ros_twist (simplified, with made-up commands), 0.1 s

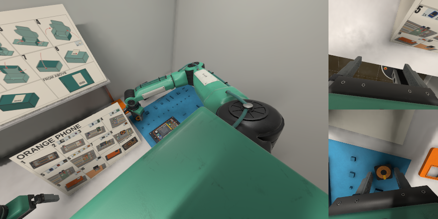R 551 -191 23, 0 0 -100, 92 38 0, 56. L 365 333 154, 0 0 -100, 2 -100 0, 110. Base. Head -42 53. Camera 110 -48 688, 44 -40 -80, -67 -75 0

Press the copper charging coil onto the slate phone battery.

right_twist: {linear: {x: -0.008, y: -0.003, z: -0.003}, angular: {x: 0.00, y: 0.00, z: 0.00}}
right_gripper: {position: 0.056}
left_twist: {linear: {x: 0.000, y: 0.000, z: 0.000}, angular: {x: 0.00, y: 0.00, z: 0.00}}
left_gripper: {position: 0.110}
cmd_vel: {linear: {x: 0.000, y: 0.000}, angular: {z: 0.00}}
head: {pan: 0.00, tilt: 0.00}
